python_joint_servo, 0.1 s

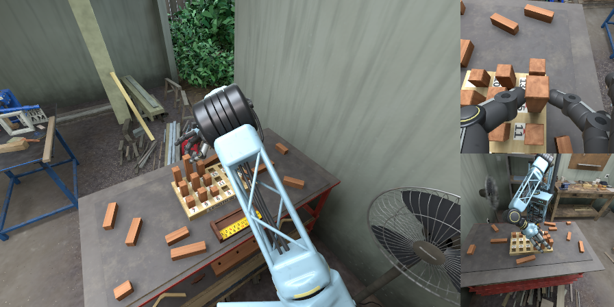R joints -33 51 -32 77 65 89 -44, 738 374 196, -35 62 -70, 86 51 1, 25, tips 0 -26 175, 30 98 176, 0 22 178, -30 98 176. Torso joints 492. Base. Camera 25 202 822, 76 -1 -65, -2 -100 0
arm.servo_j([-0.576, 0.890, -0.552, 1.338, 1.130, 1.554, -0.771])
arm.gripper.move(0.025)
arm.move_thumb(0.000, -0.026, 0.175)
arm.move_index(0.030, 0.098, 0.176)
arm.move_middle(0.000, 0.022, 0.178)
arm.move_ring(-0.030, 0.098, 0.176)
torso.move(0.492)
base.move(0.000, 0.000, 0.000)

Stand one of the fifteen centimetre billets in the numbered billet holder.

arm.servo_j([-0.574, 0.896, -0.548, 1.342, 1.131, 1.547, -0.778])
arm.gripper.move(0.010)
arm.move_thumb(0.000, 0.001, 0.164)
arm.move_middle(0.000, -0.018, 0.158)
